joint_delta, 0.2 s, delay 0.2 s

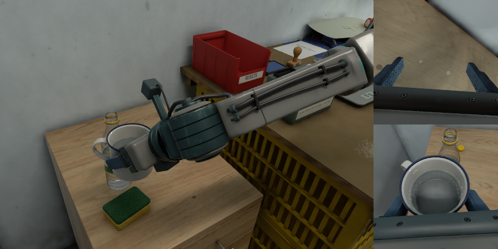R joints 6 33 64 -18 -58 -95, 496 -710 196, 19 -74 -65, -97 -25 -1, 81. L joints 31 0 91 0 -95 -151, 711 238 438, 45 0 -89, 44 -87 22, 110. Torso joints 892. Camera 658 -304 569, -47 -67 -58, -83 55 5

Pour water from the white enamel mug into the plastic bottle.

R603535400646546479490 L498500505501498500500
